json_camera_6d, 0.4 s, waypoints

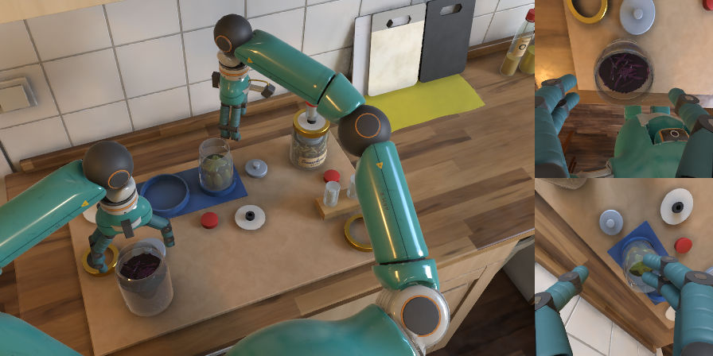R -68 -117 1177, -2 63 77, -24 75 -62, 62, tips 0 -50 145, 12 29 147, -12 29 147. L -238 131 973, -2 64 77, 93 -27 24, 105, tips 0 62 146, 12 -61 147, -12 -61 147. Base. Camera 1021, 2 -64 -77
{"right": {"position": [-0.068, -0.117, 1.177], "rotation": [0.971, 0.198, -0.136, -0.240, 0.748, -0.619], "gripper": 0.062, "thumb": [0.000, -0.050, 0.145], "index": [0.012, 0.029, 0.147], "middle": [-0.012, 0.029, 0.147]}, "left": {"position": [-0.238, 0.131, 0.973], "rotation": [-0.362, -0.720, 0.592, 0.932, -0.267, 0.244], "gripper": 0.105, "thumb": [0.000, 0.062, 0.146], "index": [0.012, -0.061, 0.147], "middle": [-0.012, -0.061, 0.147]}, "base": [0.000, 0.000, 0.000]}

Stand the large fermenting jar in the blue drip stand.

{"right": {"position": [-0.014, -0.146, 1.185], "rotation": [0.972, 0.193, -0.136, -0.235, 0.750, -0.619], "gripper": 0.043, "thumb": [0.000, -0.034, 0.145], "index": [0.012, 0.024, 0.147], "middle": [-0.012, 0.024, 0.147]}, "left": {"position": [-0.238, 0.132, 0.973], "rotation": [-0.367, -0.723, 0.585, 0.930, -0.271, 0.249], "gripper": 0.106, "thumb": [0.000, 0.062, 0.146], "index": [0.012, -0.061, 0.147], "middle": [-0.012, -0.061, 0.147]}, "base": [0.000, 0.000, 0.000]}
